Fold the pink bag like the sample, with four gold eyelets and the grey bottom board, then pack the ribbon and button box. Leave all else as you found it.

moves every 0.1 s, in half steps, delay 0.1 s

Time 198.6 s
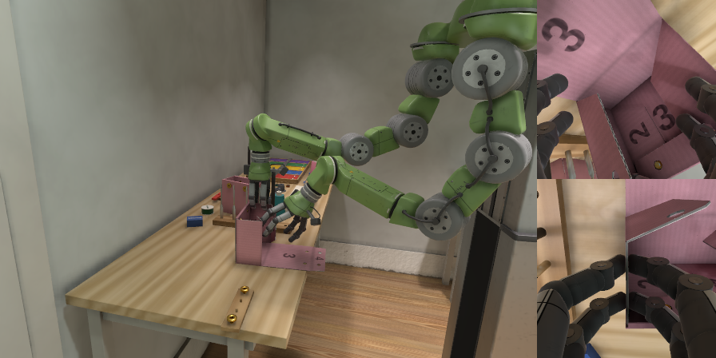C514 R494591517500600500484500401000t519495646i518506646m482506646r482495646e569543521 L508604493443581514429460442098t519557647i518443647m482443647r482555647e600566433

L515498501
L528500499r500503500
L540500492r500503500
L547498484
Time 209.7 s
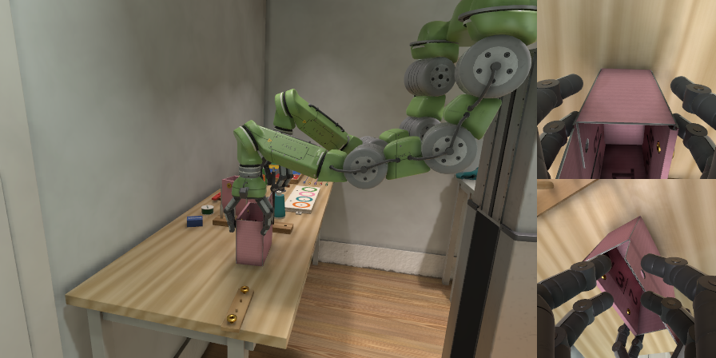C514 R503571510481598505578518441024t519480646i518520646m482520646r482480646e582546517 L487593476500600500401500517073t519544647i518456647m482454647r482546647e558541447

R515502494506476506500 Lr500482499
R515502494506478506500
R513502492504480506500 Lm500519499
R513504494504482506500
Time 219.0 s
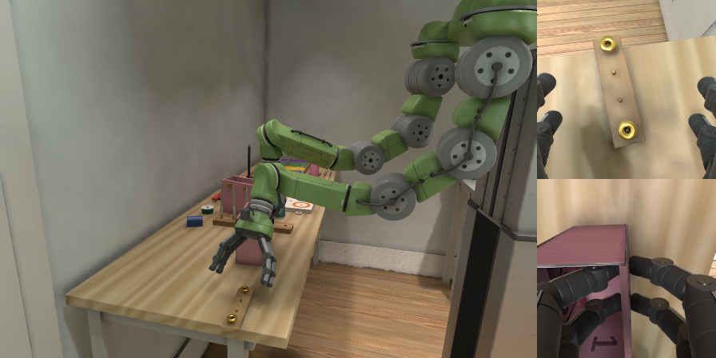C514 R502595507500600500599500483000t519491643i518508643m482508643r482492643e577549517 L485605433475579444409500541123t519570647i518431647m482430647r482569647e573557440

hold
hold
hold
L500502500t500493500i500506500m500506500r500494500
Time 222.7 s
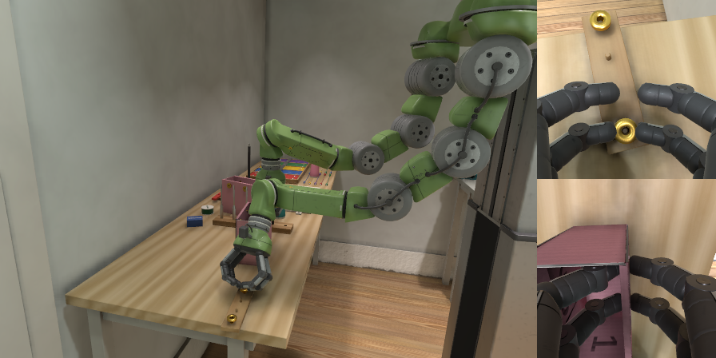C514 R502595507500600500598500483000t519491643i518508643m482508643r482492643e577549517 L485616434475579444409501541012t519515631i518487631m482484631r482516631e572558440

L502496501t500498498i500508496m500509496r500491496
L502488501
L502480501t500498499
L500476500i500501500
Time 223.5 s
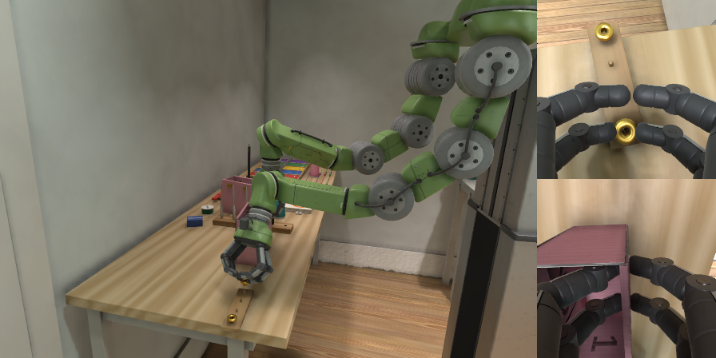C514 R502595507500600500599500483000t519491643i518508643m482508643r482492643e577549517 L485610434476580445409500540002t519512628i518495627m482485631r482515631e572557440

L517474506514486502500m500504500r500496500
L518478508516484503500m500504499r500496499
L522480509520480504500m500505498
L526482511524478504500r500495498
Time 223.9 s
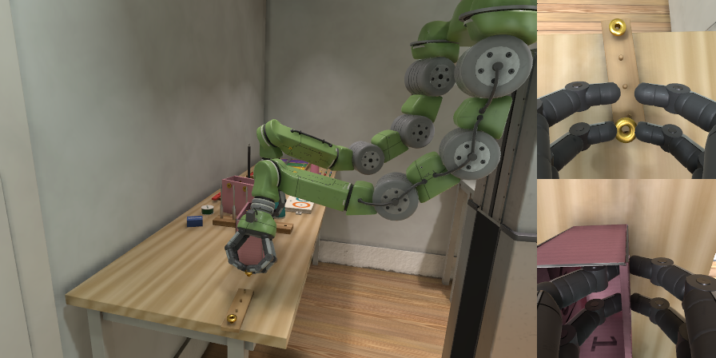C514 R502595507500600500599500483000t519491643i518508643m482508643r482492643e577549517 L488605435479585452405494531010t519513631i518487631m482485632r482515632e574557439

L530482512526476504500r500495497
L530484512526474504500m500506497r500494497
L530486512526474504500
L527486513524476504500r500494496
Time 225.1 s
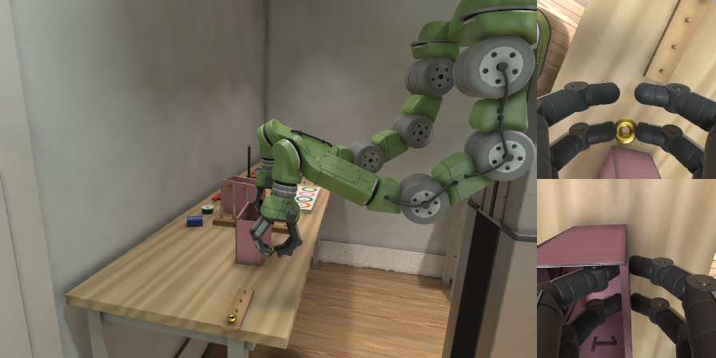C514 R502595507500600500598500483000t519492643i518508643m482508643r482492643e577549517 L504597444484598491404482476010t519513631i518487631m482485632r482515631e586556432

L518492516520480502500m500510494r500490495e518500491
L518494516522480503500e522502490
L516494516522480505500m500511494r500490494e524502491
L515494518522480505500r500489494e524502491
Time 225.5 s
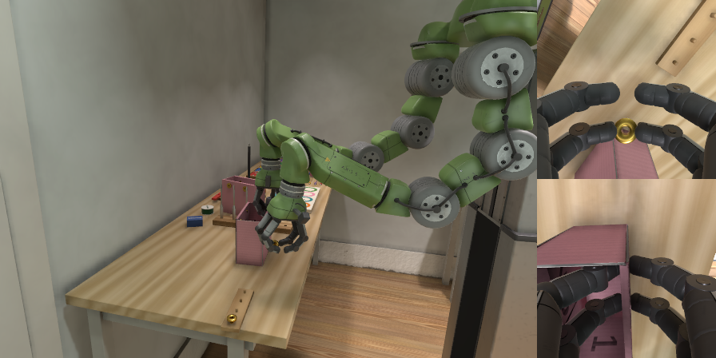C514 R502595507500600500598500483000t519492643i518508643m482508643r482492643e577549517 L508596447482598504410485460010t519513631i518487631m482485631r482515631e591557430

L513494519522478505500m500512493e523504493
L513496519524478504500r500488494e523504493
L511496518524480504500e527504494
L510496520522480505500m500513493r500488493
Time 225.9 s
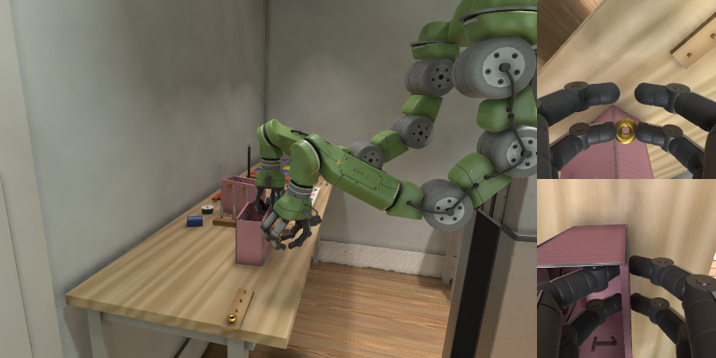C514 R502595507500600500598500483000t519492643i518508643m482508643r482492643e577549517 L510595451478596514417489446010t519513631i518487631m482485631r482515631e597558428

L510496522522478505500m500513492r500487493
L509496524523478506500
L509498524524478504500m500514492
L509498524524478504500r500486492
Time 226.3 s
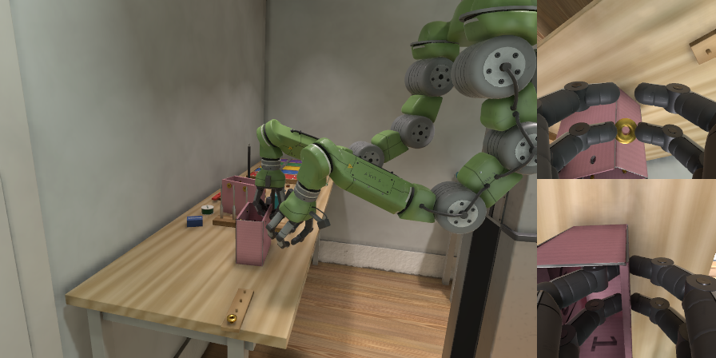C514 R502595507500600500598500483000t519492643i518508643m482508643r482492643e577549517 L512594456471592528428498431010t519513631i518487631m482485631r482515631e603559427

L506498525523478506500
L504500527523478506500m500515491r500485492
L504500527523480506500
L504500525522480505500r500485491
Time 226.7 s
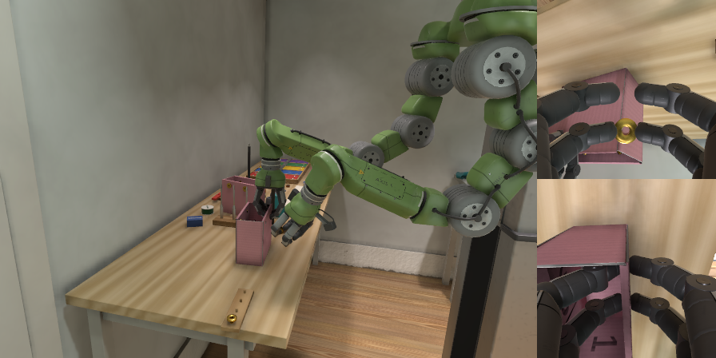C514 R502595507500600500598500483000t519492643i518508643m482508643r482492643e577549517 L512594462463585537440509420010t519513631i518487631m482485631r482515631e609560426

L504500525522480505500m500516491r500484491
L504500527522478505500m500516490
L504500527523478506500
L506500527523480506500m500517490r500483490
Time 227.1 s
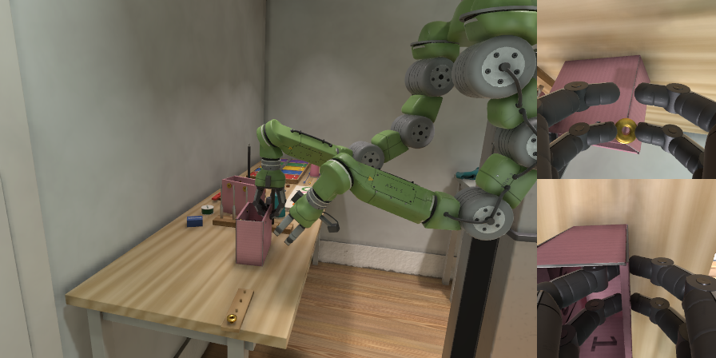C514 R502595507500600500598500483000t519492643i518508643m482508643r482492643e577549517 L513594467454577544452520414010t519513631i518487631m482485631r482515631e616561424

L504500525522480505500
L504498527522480505500
L504500527523480506500m500518489r500482489
L504500527523480506500
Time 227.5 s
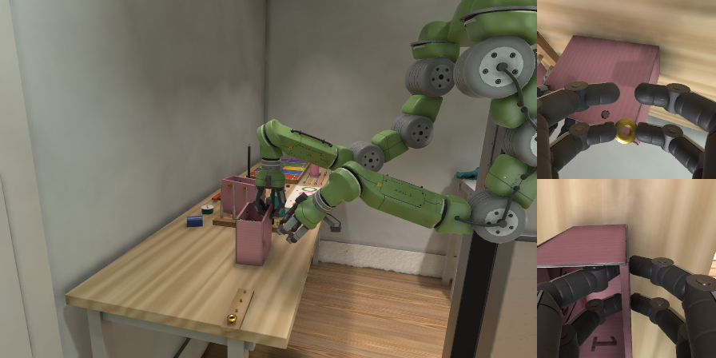C514 R502595507500600500598500483000t519492643i518508643m482508643r482492643e577549517 L513593473445568548465533412010t519513631i518487631m482485631r482515631e621561422

L504500527522478505500
L504500527522478505500r500481489
L504502527522478505500m500519488r500481488
L504500527522480505500
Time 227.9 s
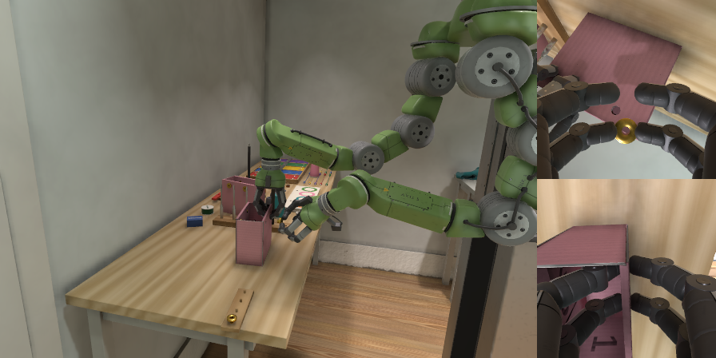C514 R502595507500600500598500483000t519492643i518508643m482508643r482492643e577549517 L513593479435558549477546414010t519513631i518487631m482485631r482515631e625561419

L504500527522482505500r500480488
Ri500483493 L503498516514488502500m500520488
L502498507m500520487r500480487
hold
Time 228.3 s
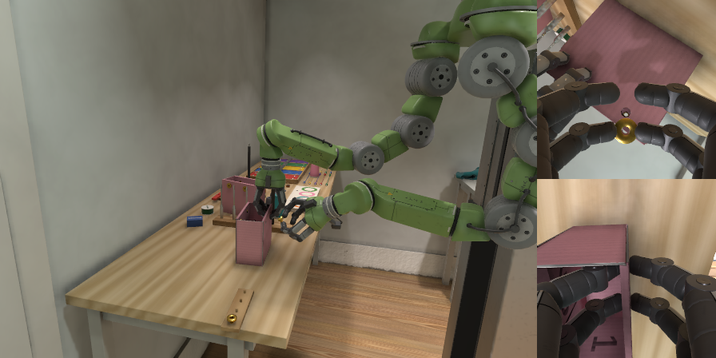C514 R502595507500600500598500483000t519492643i518508643m482508643r482492643e577549517 L513593483427550547487557419010t519513631i518487631m482485631r482515631e626562416

Lm500521487r500479487
L500500500
L489506507499500497500m500521486r500479486
L479514514498500493500r500478486
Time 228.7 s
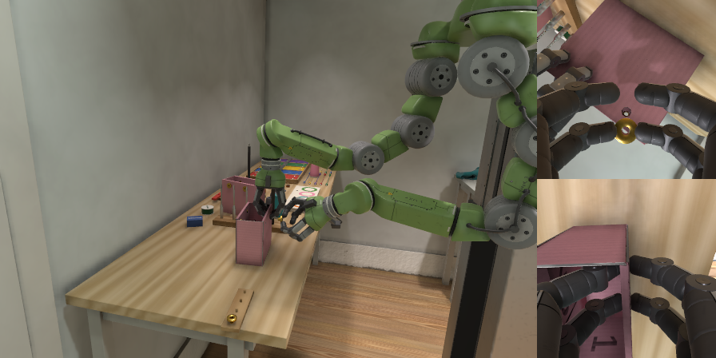C514 R502595507500600500598500483000t519492643i518508644m482508643r482492643e577549517 L513593484427550547487557419010t519513631i518487631m482485631r482515631e626562416

L475516517499498491500m500522486
L476514515498498493500
L479508512499500496500m500522485r500477485
L484502505m500523485
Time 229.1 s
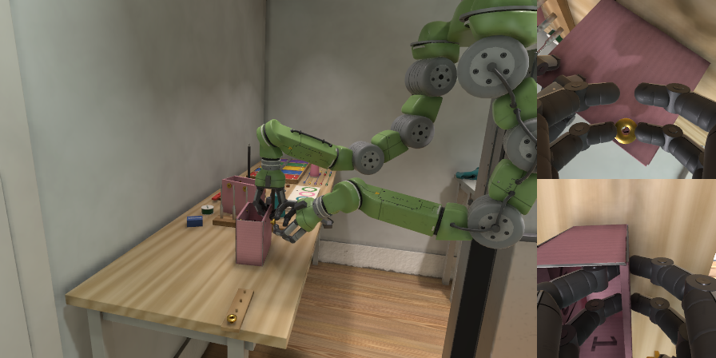C514 R502595507500600500598500483000t519492643i518508644m482508643r482492643e577549517 L508597487430554546491557418010t519513631i518487631m482485631r482515631e620563419

L491500501
hold
Lm500524484r500476484
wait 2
L499498502499498502500m500524483r500476483
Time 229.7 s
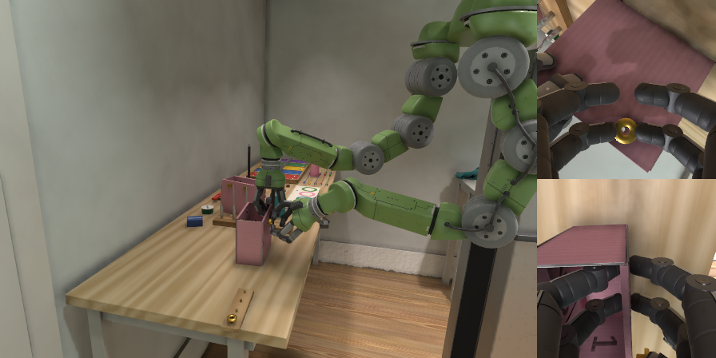C514 R502595507500600500598500483000t519492643i518508644m482508643r482492643e577549517 L506597487430554546491557419010t519513631i518487631m482485631r482515631e617564421

L497498503m500525483r500475483
L495500503499498502500
L496500501
L496500501501500498500m500525482r500475482
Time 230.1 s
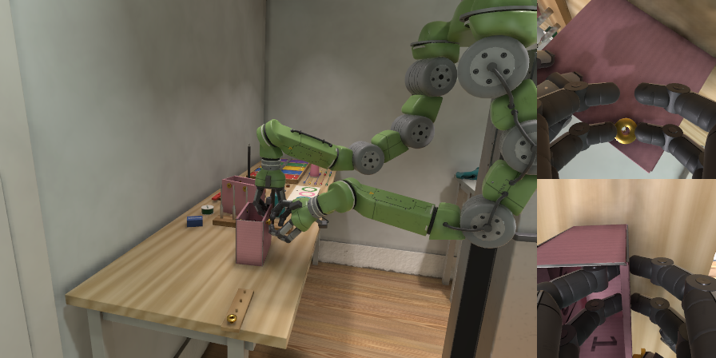C514 R502595507500600500598500483000t519492643i518508644m482508643r482492643e577549517 L505597488429554545491557418010t519513631i518487631m482485631r482515631e617564421

L496498501499500496500m500526482r500474482
L497498501498500493500
L499498502499500489500
L499498502499500489500m500526481r500474481
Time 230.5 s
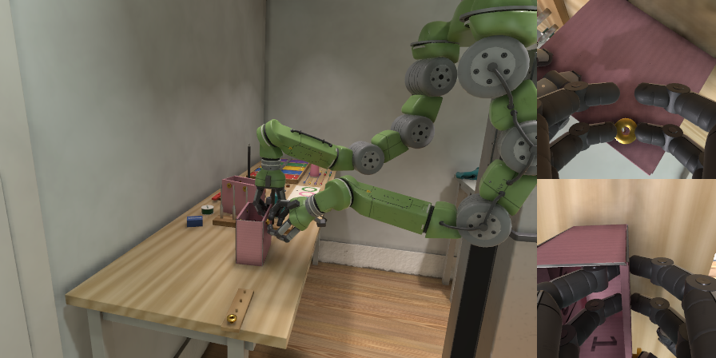C514 R502595507500600500598500483000t519492643i518508644m482508643r482492643e577549517 L504597488431557545493557418010t519513631i518487631m482485631r482515631e615564422

L499498502499500489500m500527481r500473481
L499496502498500493500r500473480
L499498502
L497498501m500526481r500472479
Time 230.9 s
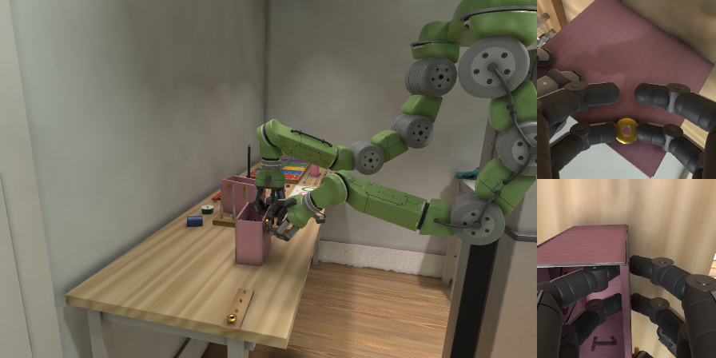C514 R502595507500600500598500483000t519492643i518508644m482508643r482492643e577549517 L504597488435561544497556418010t519513631i518487631m482486631r482516632e613563423

L495500503
hold
Rt500516490i500482491m500483492 Lr500472478
L502498501
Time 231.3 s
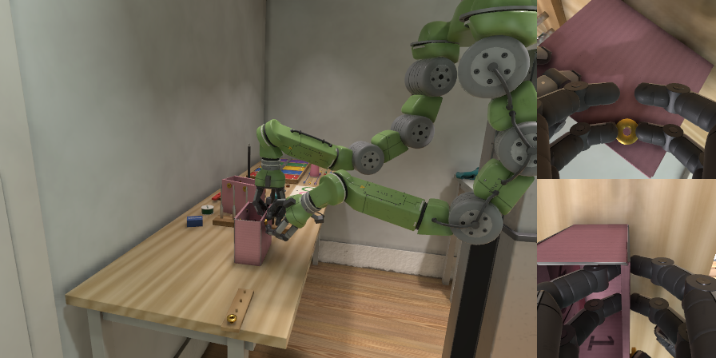C514 R502595507500600500598500482000t519492643i518508644m482508643r482491643e577549517 L503597488435561544497556418010t519513631i518487631m482486631r482516632e612563424

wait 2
Lt500503500i500497500m500524482r500475479
Lt500509500i500491500m500518484r500480481
Lt500510500i500490500m500514485r500484482
Li500492500m500512486r500485484
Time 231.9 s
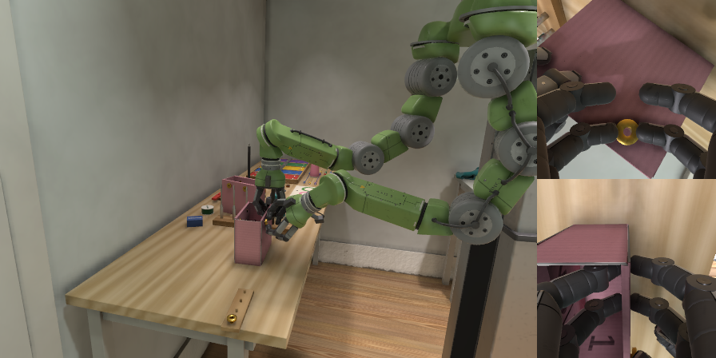C514 R502595507500600500598500482000t519492643i518508644m482508643r482492643e577549517 L503597488435561544497556417021t519519631i518482631m482486629r482516631e612563424

Lm500511489r500486486
Lm500510491r500487488
Lm500509493r500488490
Lm500508495r500490492
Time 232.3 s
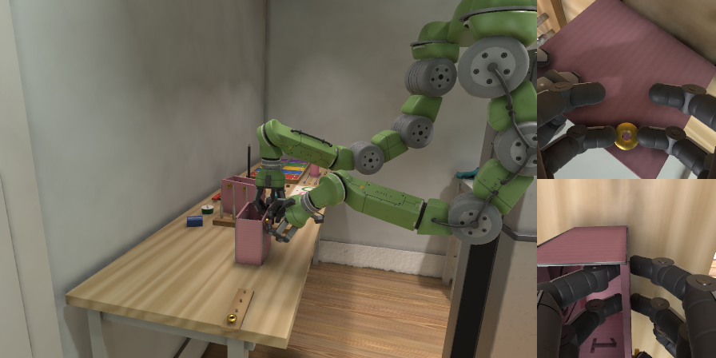C514 R502595507500600500599500483000t519492643i518508644m482508643r482492643e577549517 L503597488435561544497556417031t519524631i518477631m482484625r482516626e612563424

Lm500507497r500491493
Lm500505498r500492494
Lm500504499r500494495
Lm500503500r500495496
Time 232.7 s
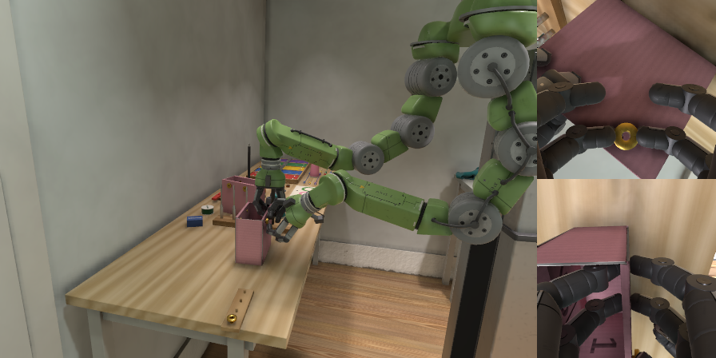C514 R502595507500600499599500483000t519492643i518508644m482508643r482492643e577549517 L503597488435561544497556417032t519524631i518476631m482484626r482516626e612563424

Lm500501501r500496498
R504506501 Lm500500502r500498499
Lm500498502r500499499
Lm500496502r500501500
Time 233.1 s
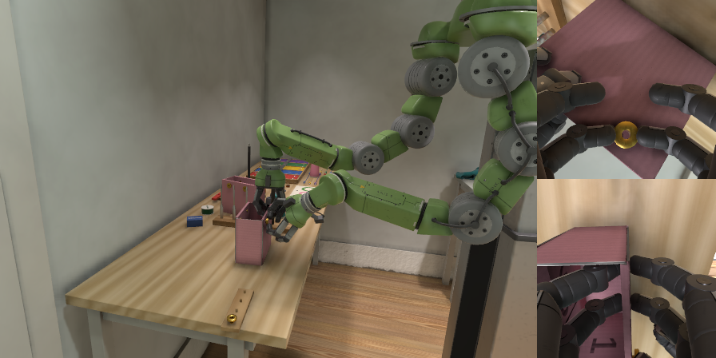C514 R502595507499600499599500483000t519492643i518508644m482508643r482492643e577549518 L503597488435561544497556418032t519524631i518476631m482484627r482517627e612563424

Lm500495502r500501500
Lm500495502r500502501
Lm500495502r500503502
Lm500495502r500505503
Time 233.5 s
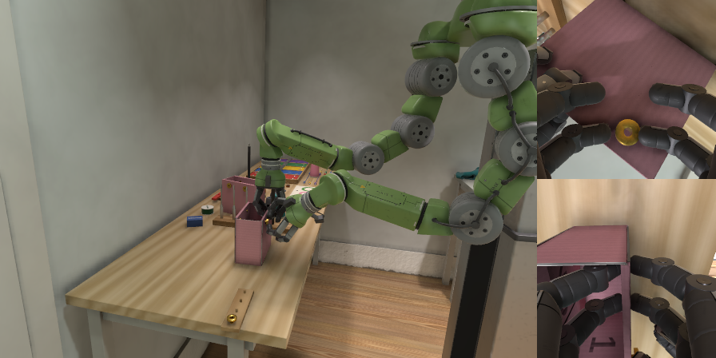C514 R502595507499600500598500483000t519492643i518508644m482508643r482492643e577549517 L503597488435561544497556418032t519524631i518476631m482479629r482518627e612563424

Lr500505503
L509498499m500496502
L518496497
L520494496m500499500
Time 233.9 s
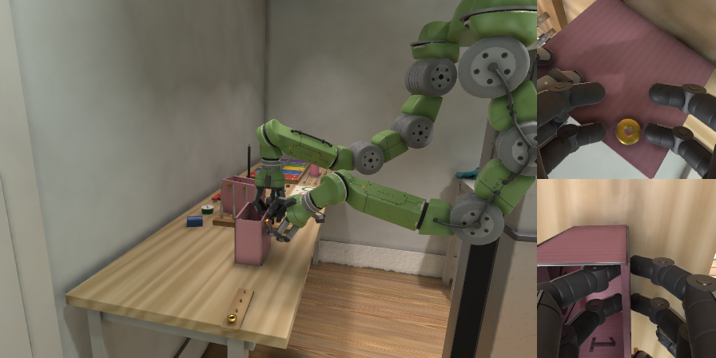C514 R502595507500600500598500483000t519492643i518508644m482508643r482492643e577549517 L504597488435561544497556418032t519524631i518476631m482475631r482523631e612563424

L518494496499502502500m500501499
L514492496497508501500
L511492497495512503500
L507488498492518504500
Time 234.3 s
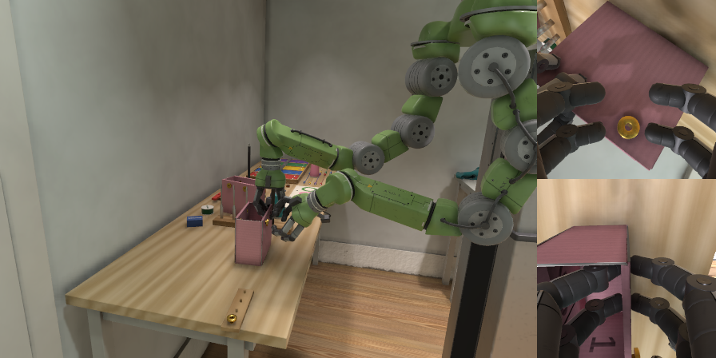C514 R502595507500600500598500483000t519492643i518508644m482508643r482492643e577549517 L507595487436561546494555417032t519524631i518476631m482475631r482524631e615563422

L504486499492524506500
L500484500490528505500
L498484499490528505500
L498484499490528505500
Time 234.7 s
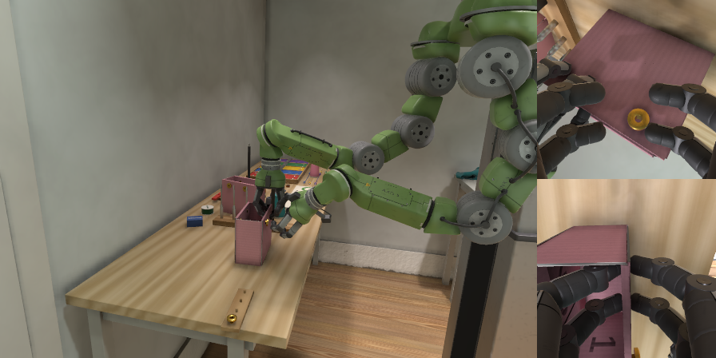C514 R502595507500600500598500483000t519492643i518508644m482508643r482492643e577549517 L508592487442562553477549416032t519524631i518476631m482475631r482524631e615562423

L497484501489528507500
L497484501489528507500
L498484499490528505500
L498484499488528504500
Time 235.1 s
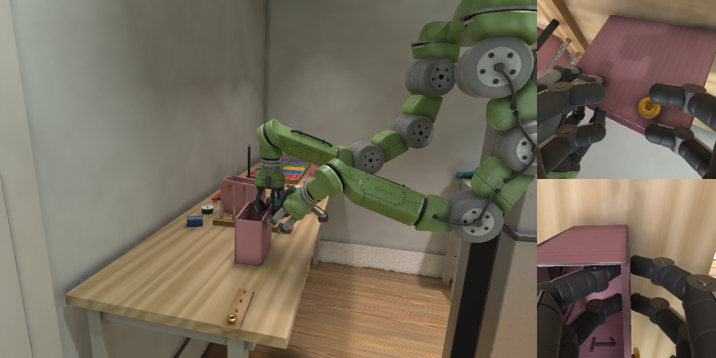C514 R502595507500600500598500483000t519492643i518508644m482508643r482492643e577549517 L507589487450564559458542419032t519524631i518476631m482475631r482524631e611562425

L497484501488528504500
L497484501490528505500
L498484499490528505500
L498486499489528507500
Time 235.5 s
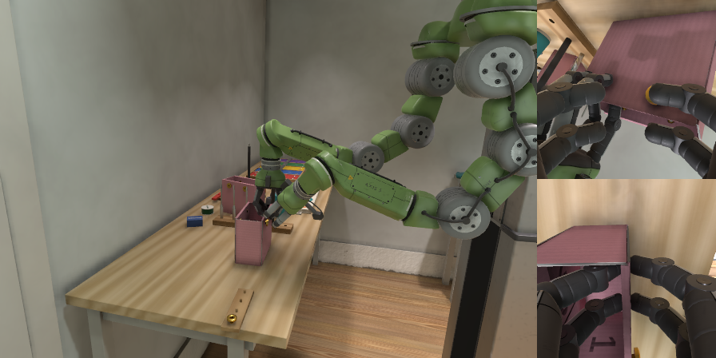C514 R502595507500600500598500483000t519492643i518508644m482508643r482492643e577549517 L507586486460567563440533427032t519524631i518476631m482475631r482524631e605562427

L497484501489528507500
L497486501490528505500
L495486503490528505500
L495490503488528504500
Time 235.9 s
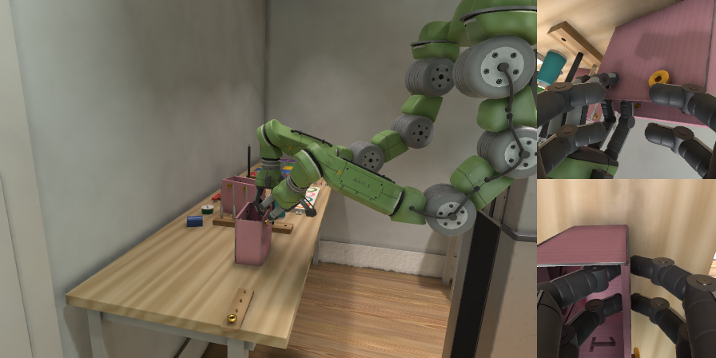C514 R502595507500600500598500483000t519492643i518508644m482508643r482492643e577549517 L506584486471570565425525439032t519524631i518476631m482475631r482524631e598560428

L494490504488528504500
L494492504490528505500
L496494505489528507500
L494494504489528507500
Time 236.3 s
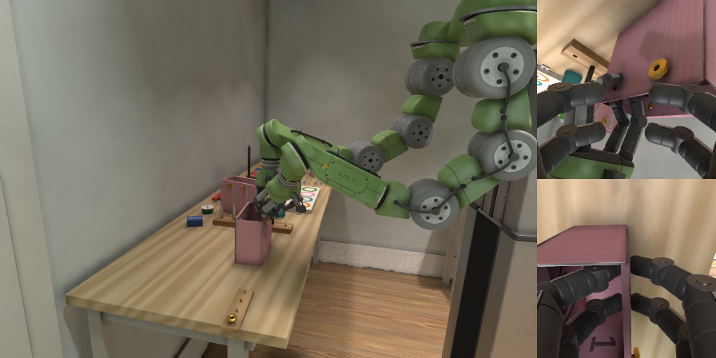C514 R502595507500600500598500483000t519492643i518508644m482508643r482492643e577549517 L505582487481574565413518454032t519524631i518476631m482475631r482524631e590558430

L494496504490528505500
L494498506490528505500
L493500508487528506500
L491500508487530506500
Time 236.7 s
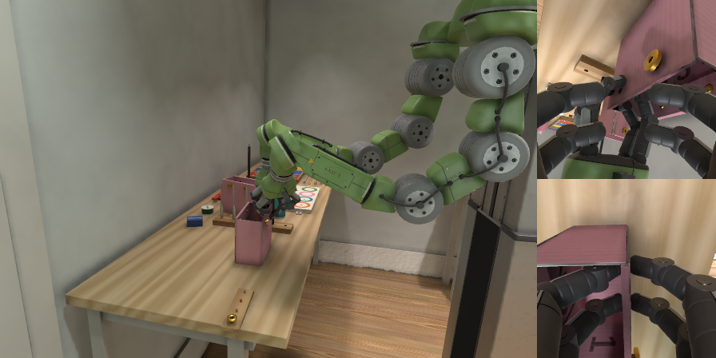C514 R502595507500600500598500483000t519492643i518508644m482508643r482492643e577549517 L504582488491578562405511472032t519524631i518476631m482475631r482524631e583556432

L491502510487532506500
L489504509487534506500
L489506509487534506500
L491506510490532505500
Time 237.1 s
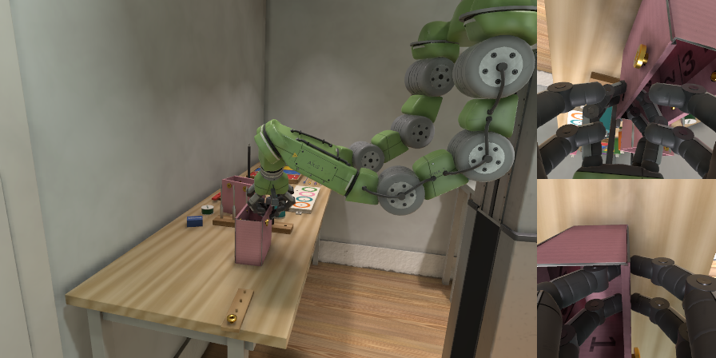C514 R502595507500600500598500483000t519492643i518508644m482508643r482492643e577549517 L502583489501583555400504495032t519524631i518476631m482475631r482524631e574552435

L493508508491526501500
L496508505494520498500
L497508503497514497500
L497514501499508491500
